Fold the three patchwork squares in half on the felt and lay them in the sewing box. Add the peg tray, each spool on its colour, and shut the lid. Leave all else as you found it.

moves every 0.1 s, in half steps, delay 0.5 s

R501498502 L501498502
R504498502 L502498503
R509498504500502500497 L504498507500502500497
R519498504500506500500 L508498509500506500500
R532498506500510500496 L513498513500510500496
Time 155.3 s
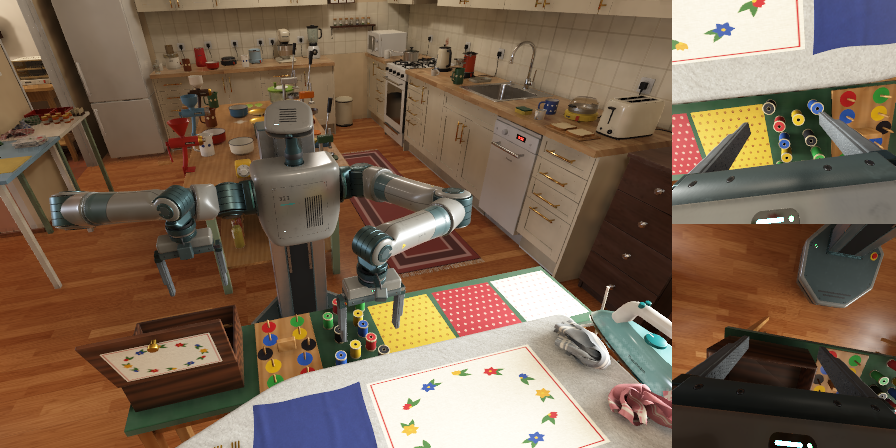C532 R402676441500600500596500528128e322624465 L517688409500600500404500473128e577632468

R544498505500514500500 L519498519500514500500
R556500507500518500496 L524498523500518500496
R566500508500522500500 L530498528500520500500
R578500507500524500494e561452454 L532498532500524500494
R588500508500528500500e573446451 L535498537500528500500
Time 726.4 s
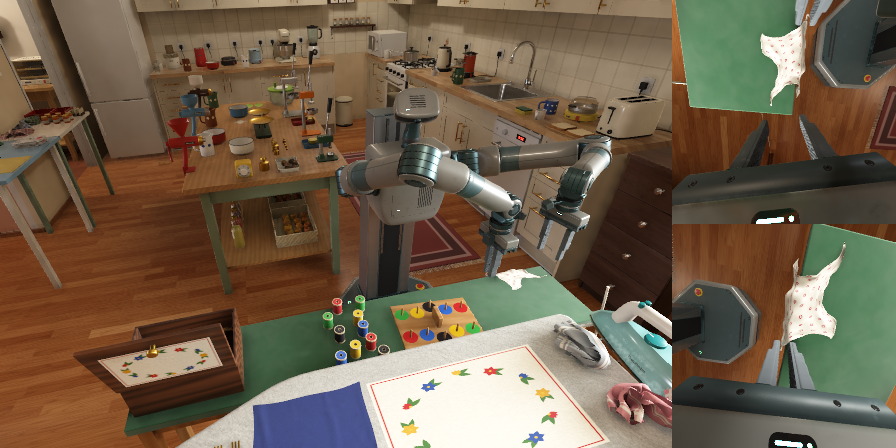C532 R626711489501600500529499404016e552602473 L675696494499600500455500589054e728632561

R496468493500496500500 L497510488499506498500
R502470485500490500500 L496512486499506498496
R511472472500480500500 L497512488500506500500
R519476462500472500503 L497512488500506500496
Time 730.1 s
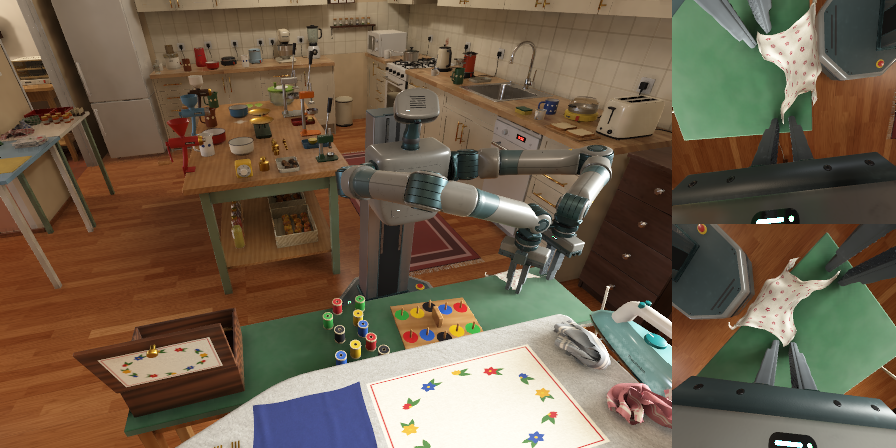C532 R639713470500600499577499436020e557618467 L673713486499600500471500596019e726638552

hold
hold
R498498501500500500500
hold
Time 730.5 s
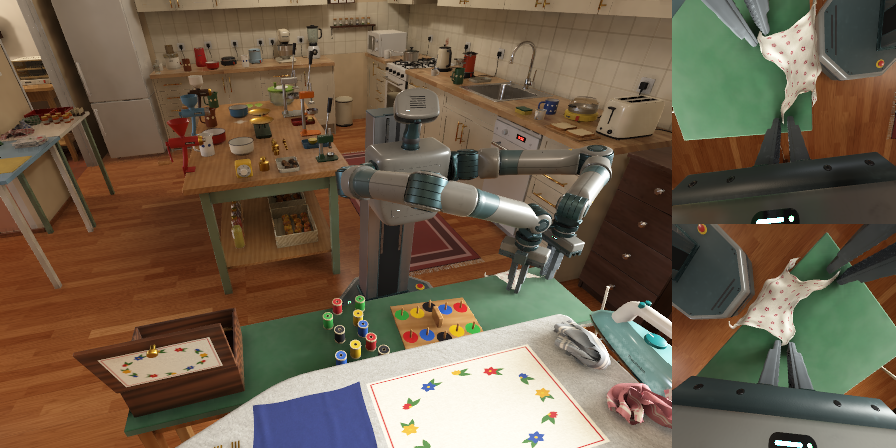C532 R639713470500600499577499436013e557619467 L673713486499600500471500596013e726638552

R498498501500500500495 L498500501500500500494
hold
hold
hold
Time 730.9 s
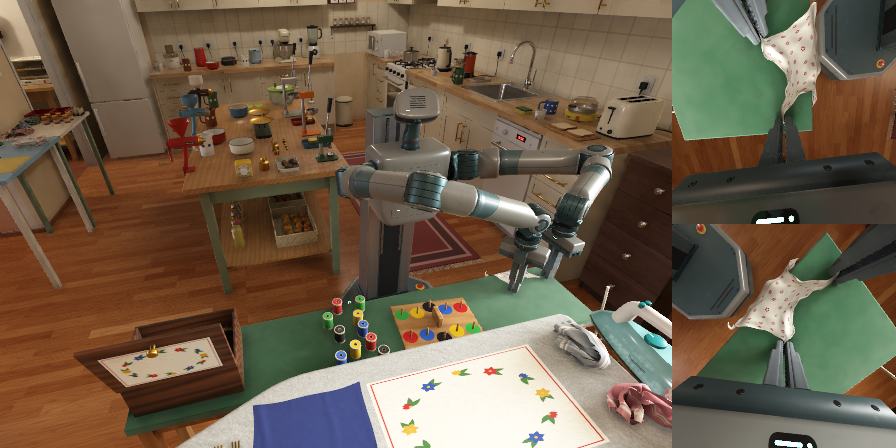C532 R639713470501600499577499436005e557618467 L673713485499600500471500596006e726638552

hold
hold
hold
R497498499 L498498501
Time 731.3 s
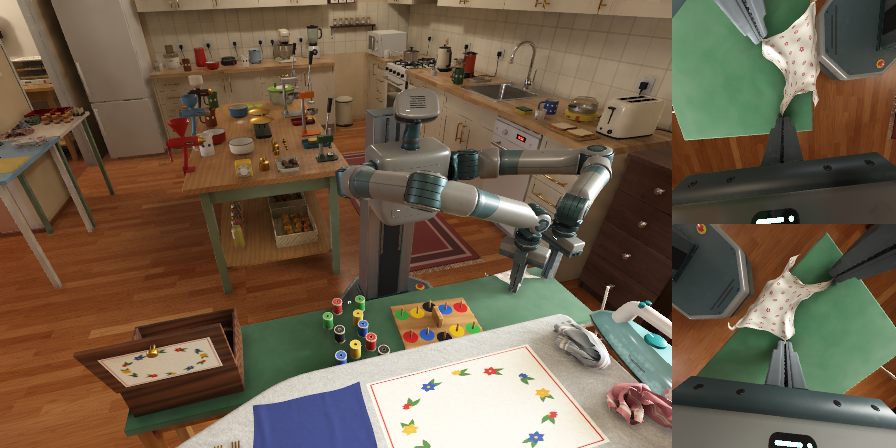C532 R639713470501600499577499436002e557618467 L673713485499600500471500596002e726638552

hold
hold
hold
hold
